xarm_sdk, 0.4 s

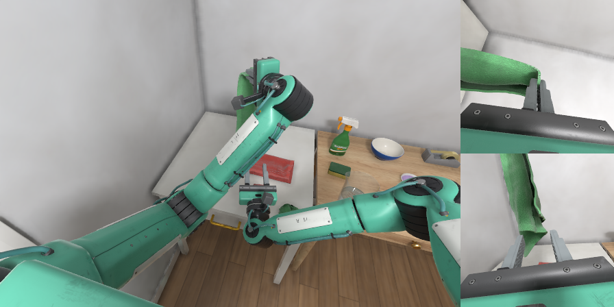R 619 73 1054, 95 25 21, 25 -97 0, 44. L 716 130 1323, 81 56 -17, 14 10 99, 3. Base. Head 16 44. Camera 136 23 1586, 69 20 -70, 28 -96 0
right.set_servo_cartesian([619.1, 73.5, 1054.1, 1.2, -78.0, -166.5])
right.set_gripper_position(342)
left.set_servo_cartesian([715.7, 130.3, 1323.5, 99.7, 0.4, 124.4])
left.set_gripper_position(21)
base.move(0.0, 0.0, 0.0)
head.move(16.0, 44.0)

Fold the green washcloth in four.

right.set_servo_cartesian([618.9, 73.4, 1053.9, 1.2, -78.0, -166.5])
left.set_servo_cartesian([715.7, 130.3, 1323.7, 99.6, 0.5, 124.4])
left.set_gripper_position(4)
base.move(-0.1, 0.1, 0.0)
head.move(16.1, 44.0)
